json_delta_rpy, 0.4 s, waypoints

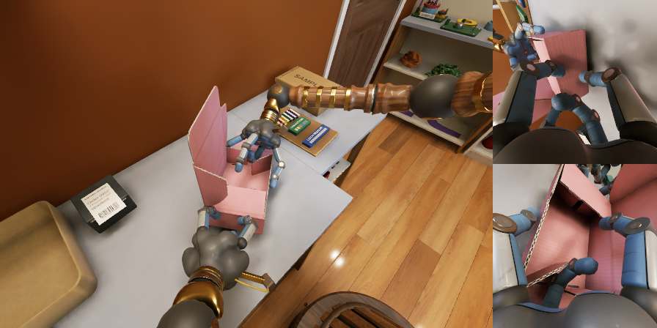R 680 -81 59, -25 86 -44, 96 27 -1, 195, tips 0 -94 178, 72 0 179, -7 121 172, 26 0 113. L 581 92 83, 47 -64 -60, -74 8 -66, 44, tips 0 25 179, 40 2 176, -7 -39 176, 26 0 113. Base. Camera 379 229 623, 44 -46 -77, -73 -68 -1

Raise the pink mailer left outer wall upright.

{"right": {"position": {"x": -5.0, "y": 5.7, "z": -0.9}, "rotation": {"roll": -0.3, "pitch": -0.6, "yaw": 1.5}, "grip": 0.91, "thumb": {"thumb_x": 0.0, "thumb_y": 17.7, "thumb_z": -0.8}, "index": {"index_x": -0.1, "index_y": 0.0, "index_z": -0.1}, "middle": {"middle_x": 3.0, "middle_y": -11.4, "middle_z": 5.8}, "ring": {"ring_x": -0.1, "ring_y": -0.1, "ring_z": 0.2}}, "left": {"position": {"x": -0.1, "y": 3.7, "z": -7.0}, "rotation": {"roll": 0.2, "pitch": 0.1, "yaw": 0.3}, "grip": 0.24, "thumb": {"thumb_x": 0.0, "thumb_y": 0.9, "thumb_z": 0.3}, "index": {"index_x": 0.0, "index_y": -9.0, "index_z": 3.3}, "middle": {"middle_x": 14.8, "middle_y": -4.7, "middle_z": 3.3}, "ring": {"ring_x": 0.1, "ring_y": 0.0, "ring_z": -0.3}}}
